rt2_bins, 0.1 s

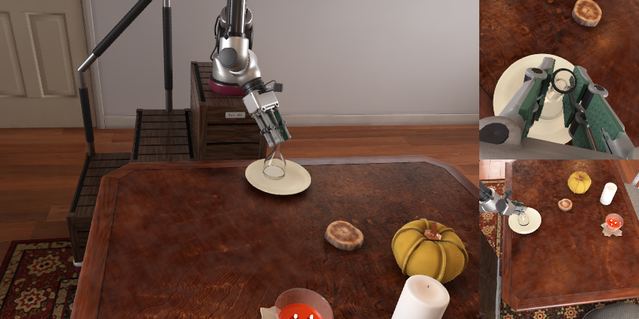R 326 -539 147, 39 -58 -71, -83 -56 0, 23. Camera 14 -1547 695, 17 84 -52, 99 -16 7

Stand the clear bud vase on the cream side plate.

0 128 128 128 128 128 128 254
